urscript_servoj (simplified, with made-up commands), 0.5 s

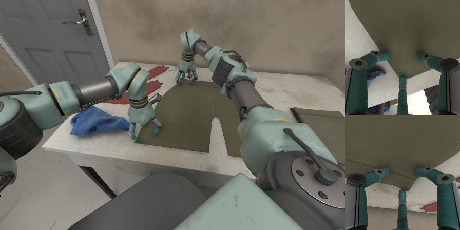R joints 84 42 -74 37 -137 99 112, 650 -525 801, 18 -10 -98, 85 52 10, 60, tips 0 -38 147, 33 19 147, -33 19 147. L joints 94 -13 -97 71 -116 101 -81, 453 -169 797, 0 0 -100, -70 -72 0, 64, tips 0 41 147, 35 -20 147, -35 -20 147. Torso joints 220. Base. Head -35 45. Camera 93 -50 1258, 58 -40 -71, -57 -82 0
right: servoj([1.4719, 0.7336, -1.2963, 0.6416, -2.3957, 1.7299, 1.9586])
right: rq_move(148)
right: set_thumb([0.000, -0.038, 0.147])
right: set_index([0.033, 0.019, 0.147])
right: set_middle([-0.033, 0.019, 0.147])
left: servoj([1.6335, -0.2285, -1.6935, 1.2455, -2.0172, 1.7563, -1.4181])
left: rq_move(140)
left: set_thumb([0.000, 0.041, 0.147])
left: set_index([0.035, -0.020, 0.147])
left: set_middle([-0.035, -0.020, 0.147])
set_torso([0.220])
set_base([0.000, 0.000, 0.0000])
set_head([-0.6096, 0.7851])

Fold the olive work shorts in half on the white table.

right: servoj([1.4602, 0.7436, -1.2924, 0.6533, -2.3928, 1.7217, 1.9642])
right: rq_move(178)
right: set_thumb([0.000, -0.030, 0.147])
right: set_index([0.025, 0.014, 0.147])
right: set_middle([-0.024, 0.014, 0.147])
left: servoj([1.6284, -0.2371, -1.6954, 1.2438, -2.0200, 1.7536, -1.4094])
left: rq_move(171)
left: set_thumb([0.000, 0.031, 0.147])
left: set_index([0.027, -0.015, 0.147])
left: set_middle([-0.027, -0.015, 0.147])
set_base([0.000, 0.000, 0.0001])
